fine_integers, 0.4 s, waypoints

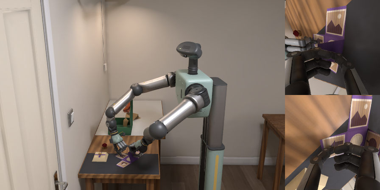R 546 -66 17, -25 23 -94, -69 64 34, 0, tips 0 0 145, 23 11 108, 0 12 109, -23 11 108. L 449 20 48, 44 -41 -80, -59 54 -60, 0, tips 0 -1 144, 23 -11 108, 0 -11 108, -23 -11 108. Base. Camera 568 1810 1073, -9 -95 -31, -99 10 0
54593,-6610,1693,11884,-27161,-4738,0,0,38,14486,2303,1117,10847,0,1171,10855,-2303,1082,10850,44943,1972,4841,-11108,25313,-8413,0,0,-149,14439,2303,-1083,10839,0,-1094,10816,-2303,-1083,10839,0,0,0

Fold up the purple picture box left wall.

54389,-6581,1210,11875,-27119,-4721,240,0,-806,14881,2303,1090,10874,0,1200,10878,-2303,1131,10888,45949,1317,3148,-10776,24552,-9632,0,0,189,14558,2303,-1127,10906,0,-1154,10782,-2303,-1127,10906,-26,-4,2
